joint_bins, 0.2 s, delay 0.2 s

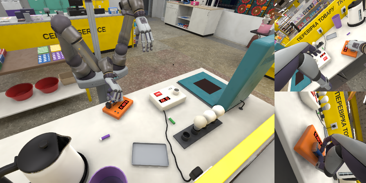R joints -19 34 134 -131 53 106, 537 -126 32, 29 -48 -83, 94 32 15, 0, tips 18 37 112, 24 63 114, 5 34 95, -11 29 84. L joints -38 4 102 -39 57 40, 444 132 306, 0 0 -100, -99 14 0, 106, tips 17 12 136, 28 -115 137, 5 -116 138, -18 -116 134. Camera 1084 -318 600, -63 43 -64, 54 84 2

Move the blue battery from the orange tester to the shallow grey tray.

126 125 128 132 126 125 0 128 128 128 128 128 128 128 129 127 128 129 126 128 128 128 128 128 128 255 128 128 128 128 128 128 128 128 128 128 128 128
